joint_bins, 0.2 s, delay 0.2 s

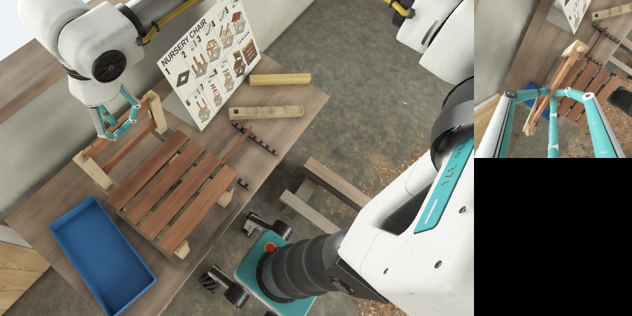R joints 84 15 -91 99 83 -88 -96, 539 72 357, 0 0 -100, -100 0 0, 2, tips 0 -12 199, 3 3 199, -5 4 198. Torso joints 470. Base. Camera 176 205 966, 18 -36 -92, -79 -60 8

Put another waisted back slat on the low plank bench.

131 138 132 142 132 124 131 25 128 128 128 128 128 128 128 128 128 128 128 128 128
